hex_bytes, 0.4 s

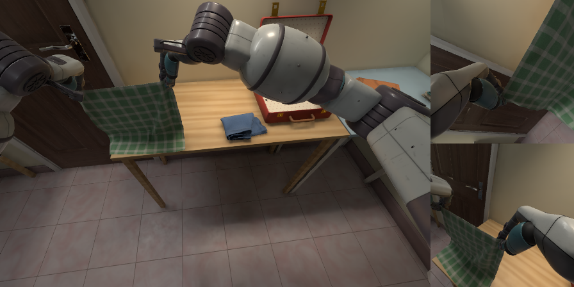R -153 339 490, -37 93 3, -36 -17 92, 0, tips 20 51 153, 31 64 155, 4 57 153. L -443 357 454, -46 87 18, -6 17 -98, 0, tips 20 -53 153, 31 -65 156, 5 -59 152. Base. Head -6 54. Camera 598, 0 81 59, 100 0 0

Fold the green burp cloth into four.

8BA6EF6EA800800800FFF8008008008008008008008008007939076BB800800800FFF800800800800800800800800800800800800800800
